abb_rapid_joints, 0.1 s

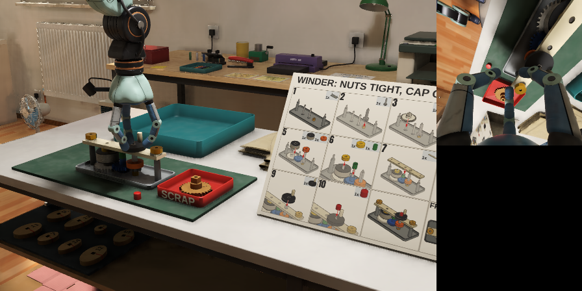R joints 10 27 109 2 36 -9, 445 -79 116, -1 0 -100, 100 -4 -1, 37, tips 0 -25 147, 24 14 146, -23 13 147. Torso joints 276. Base. Camera -369 -826 460, 80 52 -31, 54 -84 -1
MoveAbsJ [9.6,27.5,109.1,2.1,36.1,-8.7], vmax, fine, tool0;
g_MoveTo 36.9;
Set_thumb [0.0,-25.3,146.5];
Set_index [23.9,13.7,146.4];
Set_middle [-22.9,13.4,146.5];
Set_torso [276.3];
Set_base [0.0,0.0,0.0];

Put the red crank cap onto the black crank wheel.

MoveAbsJ [14.2,27.6,115.0,3.6,30.3,-13.2], vmax, fine, tool0;
g_MoveTo 28.8;
Set_thumb [0.0,-21.3,146.5];
Set_index [19.9,11.7,146.4];
Set_middle [-18.9,10.4,146.5];
